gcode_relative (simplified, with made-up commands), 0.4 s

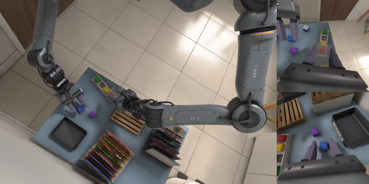R 488 -16 32, 7 69 -72, 100 -10 0, 42. L 346 69 94, -12 -67 -74, -99 17 0, 42. Base. Camera 610 190 947, -38 -5 -92, -60 77 21

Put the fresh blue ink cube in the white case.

T1 G91 G1 X0.4 Y1.6 Z-0.4 A0.0 B0.0 C0.0 S18.8
T2 G91 G1 X0.0 Y0.0 Z0.0 A0.0 B0.0 C0.0 S33.0
